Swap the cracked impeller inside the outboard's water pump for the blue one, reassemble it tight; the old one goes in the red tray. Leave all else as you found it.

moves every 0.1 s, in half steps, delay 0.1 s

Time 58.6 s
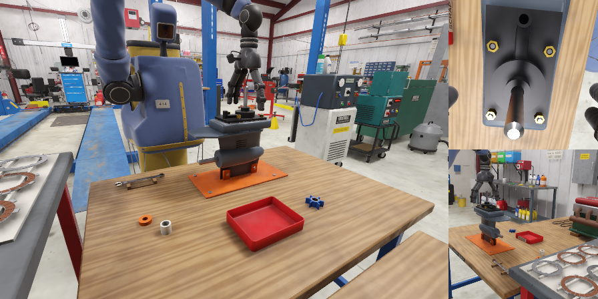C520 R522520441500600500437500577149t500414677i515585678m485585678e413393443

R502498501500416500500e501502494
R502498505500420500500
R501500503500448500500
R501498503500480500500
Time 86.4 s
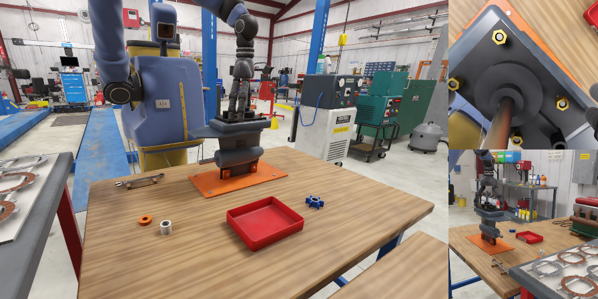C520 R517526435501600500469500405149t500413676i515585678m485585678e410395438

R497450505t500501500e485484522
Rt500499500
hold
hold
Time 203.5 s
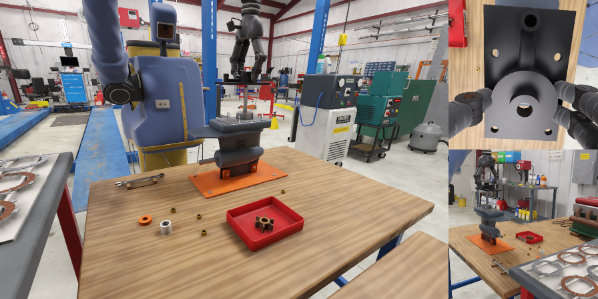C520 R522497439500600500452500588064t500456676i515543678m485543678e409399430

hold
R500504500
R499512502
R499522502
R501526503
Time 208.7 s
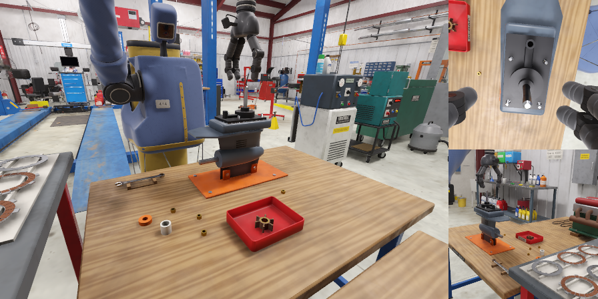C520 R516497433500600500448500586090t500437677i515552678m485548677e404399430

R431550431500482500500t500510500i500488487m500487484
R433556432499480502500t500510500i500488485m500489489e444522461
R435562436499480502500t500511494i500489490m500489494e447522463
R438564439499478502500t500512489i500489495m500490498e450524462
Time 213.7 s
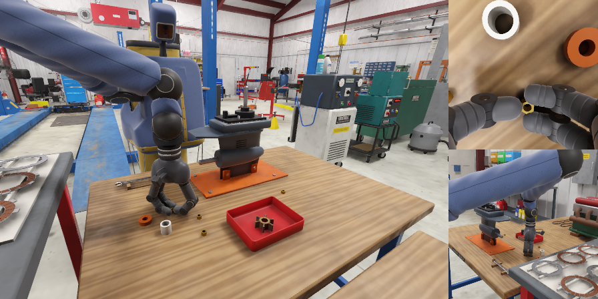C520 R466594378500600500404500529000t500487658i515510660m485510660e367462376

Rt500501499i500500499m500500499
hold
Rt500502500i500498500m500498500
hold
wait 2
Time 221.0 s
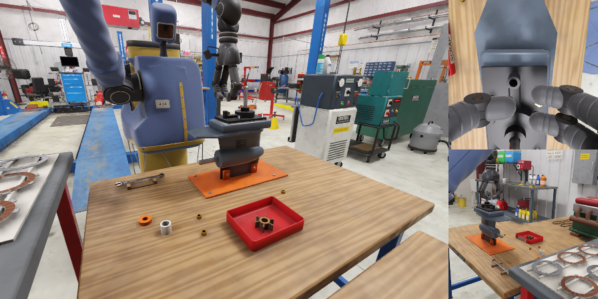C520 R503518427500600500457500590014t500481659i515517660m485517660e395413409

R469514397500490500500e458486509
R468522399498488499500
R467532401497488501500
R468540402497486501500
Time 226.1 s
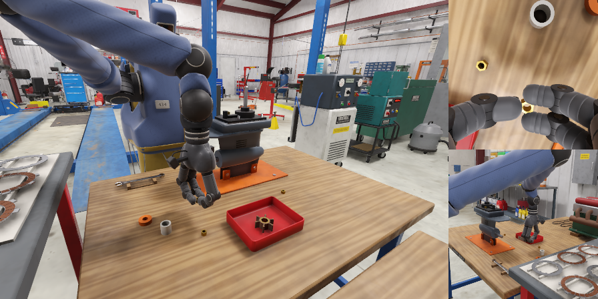C520 R486575371501600500432500574000t500487658i515509660m485509660e383447382

R512392527e501446531
R517394535e506446531
R523396541e509448533
R528402548e515452534
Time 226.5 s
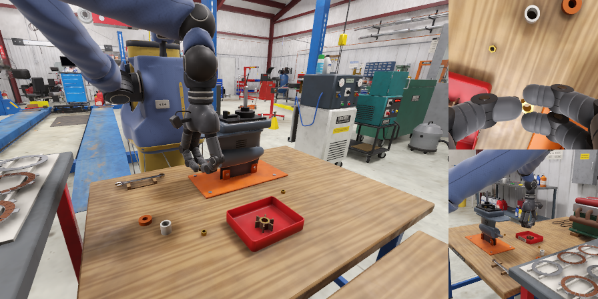C520 R488555376500600499432501574000t500487658i515509660m485509660e383438388

R529404553e520454534
R531408559e524438548
R533412564e527428561
R536416571e528438557
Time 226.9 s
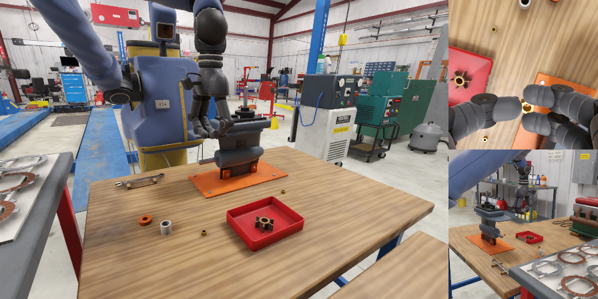C520 R495534388500600499432501574000t500487658i515509660m485509660e387422400

R538420575e528454544
R538426575e529464537
R541430578e532452553
R543436582e534444565
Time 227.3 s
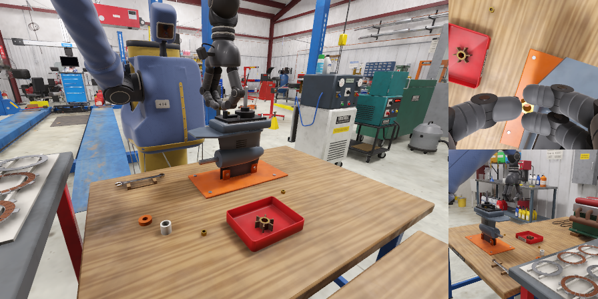C520 R502518403500600499432500574000t500487658i515509660m485509660e393412411

R546438586e537454560
R545446587e539472545
R546452588502498501500e540480539
R549460592e545482535
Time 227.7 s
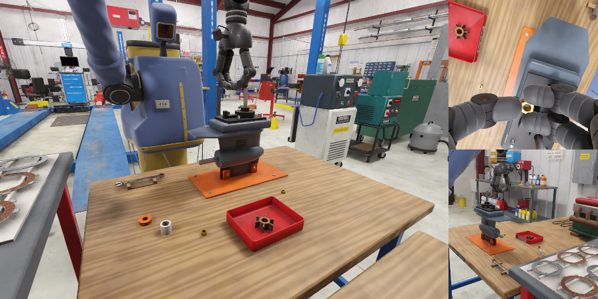C520 R510507418500600499432500574000t500487658i515509660m485509660e399404420

R550468598e546486533
R551482600
R550496598
R547520591
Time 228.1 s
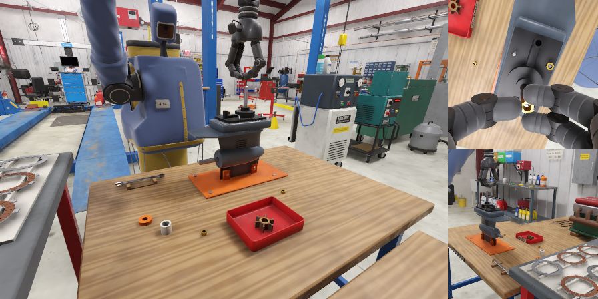C520 R522500440499600499432500573000t500487658i515509660m485509660e413401430

R541544578
R528570557e548534481
R517586535e538540469
R508586518
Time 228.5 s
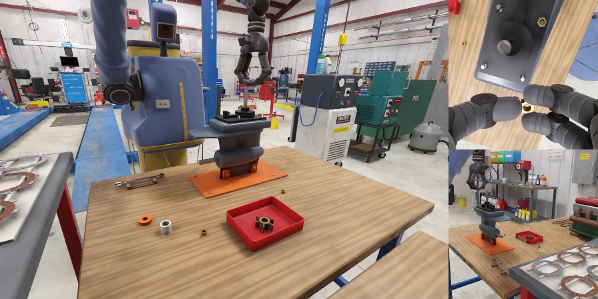C520 R529511454499600500432499573000t500487658i515509660m485509660e423406428

R502574508
R498554503
R499536502
R501516503
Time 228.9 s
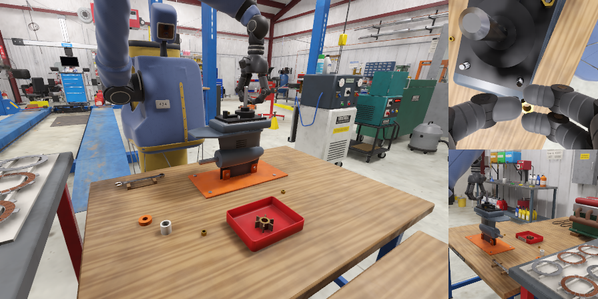C520 R530526456499600500432499573000t500487658i515509660m485509660e427413422

hold
hold
R501498503498500499500
hold
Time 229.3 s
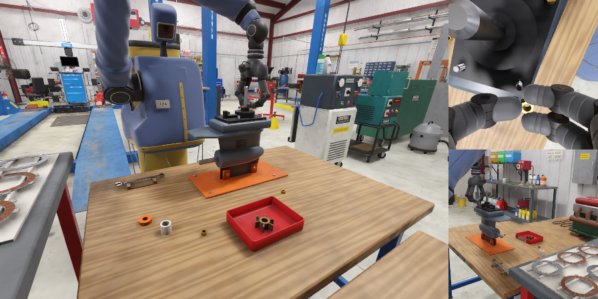C520 R530527456499600500432500573000t500487658i515509660m485509660e427413422

hold
R498500487
R496502475
R496504479
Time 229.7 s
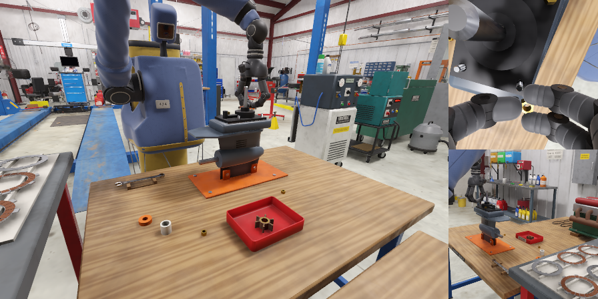C520 R530527455500600500432500573000t500487658i515509660m485509660e427413422

R498506495500498500500
R501508503
R501508503
R501510503
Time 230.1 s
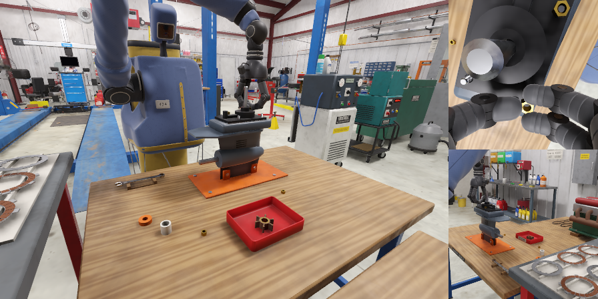C520 R529529452500600500431500572000t500487658i515509660m485509660e426414420

R501510503
R501506503
hold
hold
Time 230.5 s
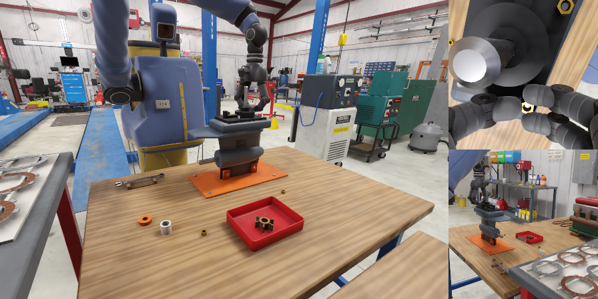C520 R529531452500600500431500573000t500487658i515509660m485509660e427415419

hold
hold
R501500503i500499499m500499499
Rt500499500i500503500m500503500
Rt500495500i500507500m500507500
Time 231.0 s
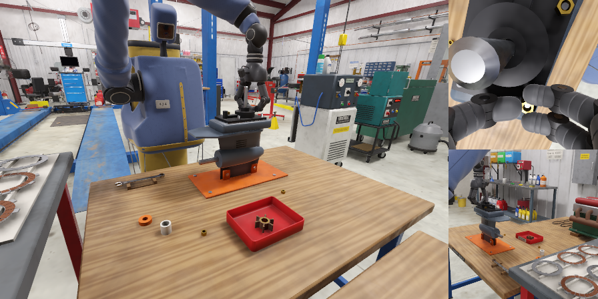C520 R529531452500600500431500573000t500487658i515509660m485510660e427415419

Rt500494500i500508500m500507500
Rm500506500
Rm500503500
hold
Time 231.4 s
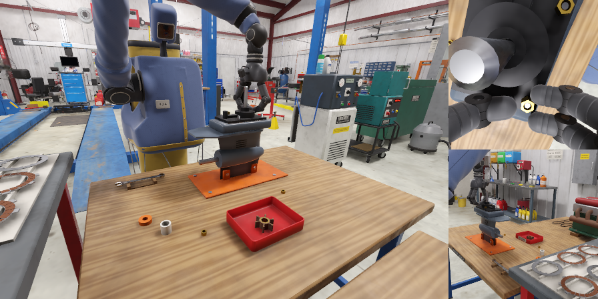C520 R529531452500600500431500573013t500482658i515517660m485517660e427415419

hold
R501490503
R501474503
R501450503e485476519
R502422501500502500500e480464532
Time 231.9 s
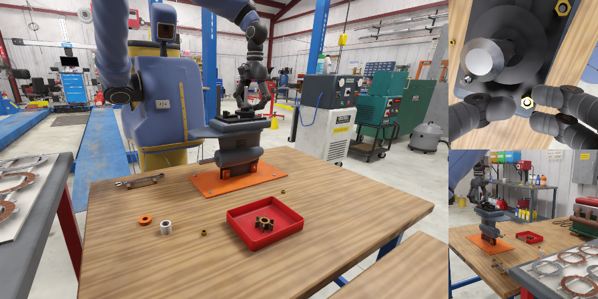C520 R529526452500600500431500572014t500481658i515517660m485517660e425413421

R509402492500504500500e480458539
R518400476500504500500e488462541
R529418457500504500500e502472538
R540448438500504500500
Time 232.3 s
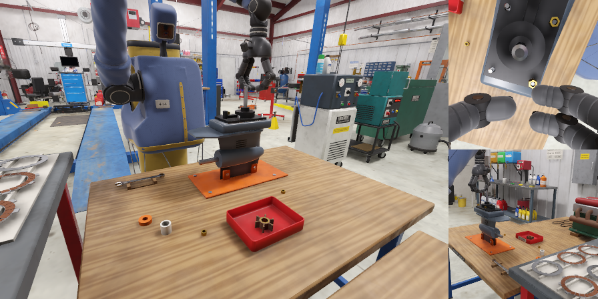C520 R531509448500600500433500574014t500481658i515517660m485517660e422406427

R548484424499506502500
R552518412499506502500
R553546415498506499500
R547566421498508499500
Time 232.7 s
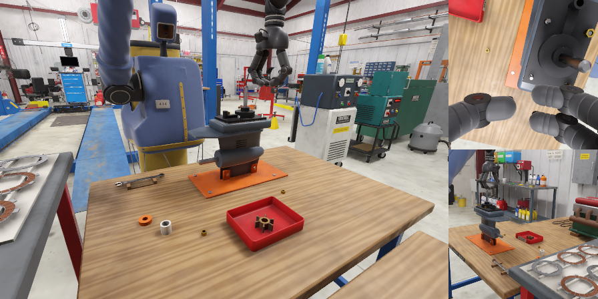C520 R541507431499600501436499577014t500481658i515517660m485517660e428406431

R541580431498508499500e549552470
R539590439498508499500
R532598447497506498500
R528604454497506498500
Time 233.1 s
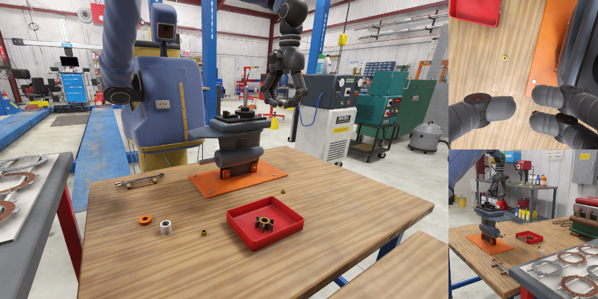C520 R550527415499600501440499580014t500481658i515517660m485517660e440420423

R523610463498506499500
R518612471498506499500
R515614478498506499500e531568462
R510614487498506499500e527566465
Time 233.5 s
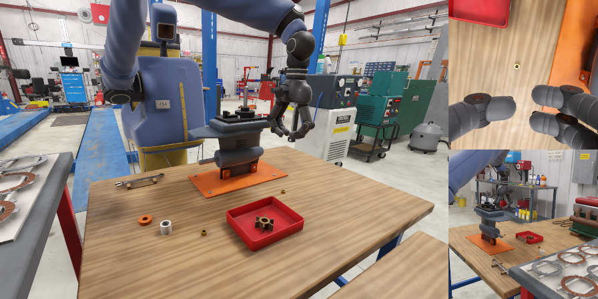C520 R554547409499600501444499583014t500481658i515517660m485517660e445430416

R506616494e525568464
R503616499e522570464
R502606501
R499592502
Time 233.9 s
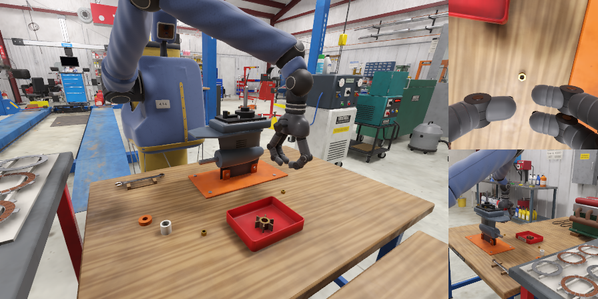C520 R555571407499600500445499584014t500481658i515517660m485517660e451444410

R498570503
R500550504
R501528503
hold
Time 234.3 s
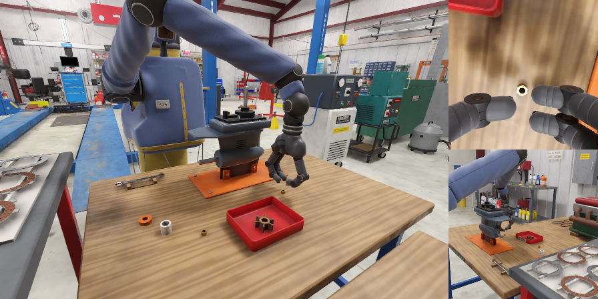C520 R556586407499600500445499584014t500481658i515517660m485517660e454454405

hold
hold
hold
R499514497498504499500
R498528492498506499500
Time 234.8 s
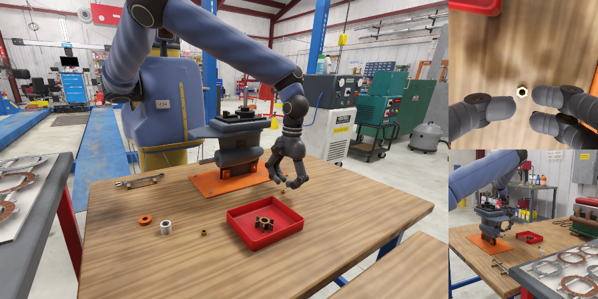C520 R555586407500600500446500584014t500481658i515517660m485517660e454455405

R498534495500504500500
R501528498
R501522503
R499514502
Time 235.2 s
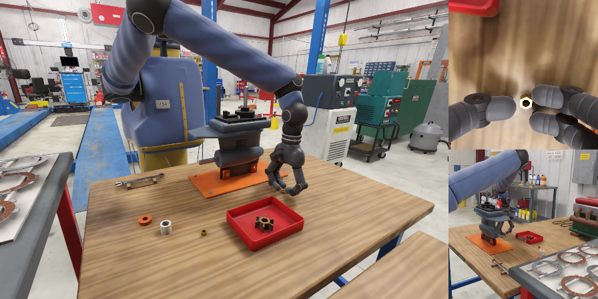C520 R555593405500600500448500585014t500481658i515517660m485517660e455460403

R499504502
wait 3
R501500503t500500501
hold
hold
Rm500500501
hold
hold
Rt500505500i500495500m500495500
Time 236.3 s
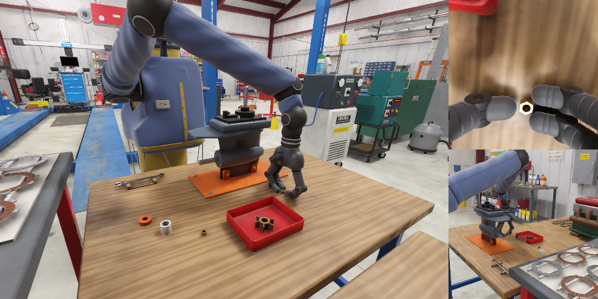C520 R555594405500600500448500585013t500481659i515517660m485517660e455460403

hold
Ri500495500m500495500
Rt500503500i500495500m500495500
Rt500503500i500495500m500495500
